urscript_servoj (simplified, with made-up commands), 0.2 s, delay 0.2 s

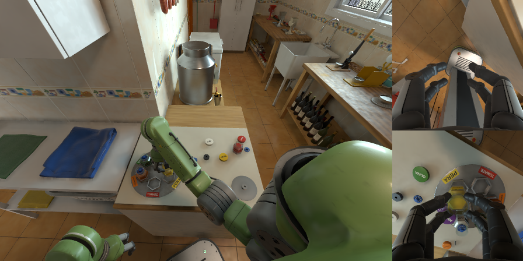R joints -18 -12 73 56 109 160 40, 476 -66 145, 0 0 -100, 4 100 0, 22, tips 19 -18 146, 18 20 146, -18 17 146, -18 -17 146. L joints -3 -65 59 119 118 150 -127, 243 189 98, 0 0 -100, 36 -93 0, 40, tips 18 28 147, 18 -28 146, -18 -28 146, -18 28 147. Torso joints 788. Base. Camera 102 -35 764, 61 -30 -74, -45 -89 0
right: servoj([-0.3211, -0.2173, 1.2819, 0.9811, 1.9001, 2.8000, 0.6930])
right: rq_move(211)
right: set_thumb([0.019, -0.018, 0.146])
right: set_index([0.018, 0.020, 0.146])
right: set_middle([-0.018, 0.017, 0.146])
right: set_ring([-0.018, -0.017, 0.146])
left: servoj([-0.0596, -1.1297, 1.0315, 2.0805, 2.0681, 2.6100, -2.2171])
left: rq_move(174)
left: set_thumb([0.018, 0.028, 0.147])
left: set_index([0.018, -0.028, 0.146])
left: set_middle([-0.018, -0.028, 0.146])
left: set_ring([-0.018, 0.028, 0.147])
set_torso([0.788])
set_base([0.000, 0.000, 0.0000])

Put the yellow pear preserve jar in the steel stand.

right: servoj([-0.3258, -0.2015, 1.1659, 1.0557, 1.9676, 2.7269, 0.7045])
right: rq_move(240)
right: set_thumb([0.019, 0.006, 0.134])
right: set_index([0.018, -0.016, 0.127])
right: set_middle([-0.018, -0.016, 0.127])
right: set_ring([-0.018, 0.016, 0.127])
left: servoj([-0.0593, -1.1295, 1.0295, 2.0821, 2.0693, 2.6088, -2.2163])
left: rq_move(175)
left: set_index([0.018, -0.028, 0.147])
left: set_middle([-0.018, -0.028, 0.147])
set_base([0.000, 0.000, -0.0001])
